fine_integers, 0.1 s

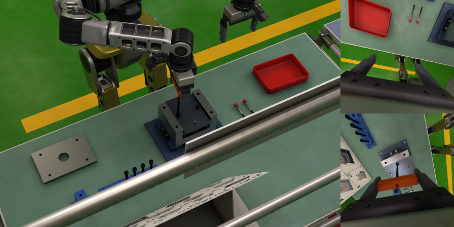R 488 -96 1153, 0 0 -100, -96 28 0, 89. L 371 224 1131, 0 0 -100, -11 -99 0, 110. Base. Camera 1295 -699 2374, -49 35 -80, 56 83 2
48779,-9641,115324,18889,-25068,-30,8939,37085,22374,113117,31367,-1685,-4,10980,0,0,0

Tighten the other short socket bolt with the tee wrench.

48783,-9646,116152,20559,-23716,-27,7943,37065,22368,113135,31367,-1683,-1,11000,-1,0,0
